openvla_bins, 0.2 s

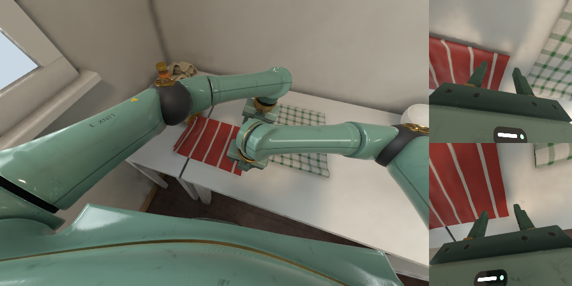R 95 67 501, 1 36 93, 94 32 -13, 56. L 150 -59 574, -7 52 85, 94 33 -12, 56. Base. Head 8 60. Camera 522, 0 -50 -87

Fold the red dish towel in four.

122 136 144 128 120 132 129 127 132 146 131 121 131 129 128 128 128 128 128
